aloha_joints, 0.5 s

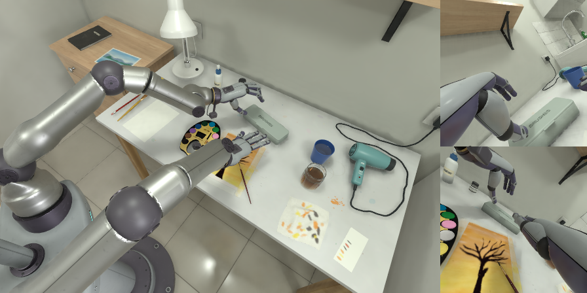R joints -22 65 65 101 -15 -112, 686 84 806, 25 9 -96, 92 29 27, 34, tips 61 114 82, 33 159 105, 6 170 111, -22 160 106. L joints 4 59 75 -14 -30 -3, 818 257 866, 64 -16 -75, -76 0 -65, 68, tips 17 -9 137, 26 -94 138, 5 -94 138, -16 -95 134. Camera 432 -337 1579, 22 53 -82, 92 -38 0
[0.070, 1.024, 1.304, -0.239, -0.520, -0.056, 0.65, 0.017, -0.009, 0.137, 0.026, -0.094, 0.138, 0.005, -0.094, 0.138, -0.016, -0.095, 0.134, -0.377, 1.130, 1.138, 1.757, -0.265, -1.963, 0.32, 0.061, 0.114, 0.082, 0.033, 0.159, 0.105, 0.006, 0.170, 0.111, -0.022, 0.160, 0.106]

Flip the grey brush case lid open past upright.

[0.083, 1.189, 1.019, -0.091, -0.262, -0.091, 0.65, 0.017, -0.009, 0.137, 0.026, -0.094, 0.138, 0.005, -0.094, 0.138, -0.016, -0.095, 0.134, -0.437, 1.386, 0.891, 1.689, -0.294, -1.881, 0.32, 0.061, 0.114, 0.081, 0.033, 0.159, 0.105, 0.005, 0.170, 0.111, -0.022, 0.160, 0.106]
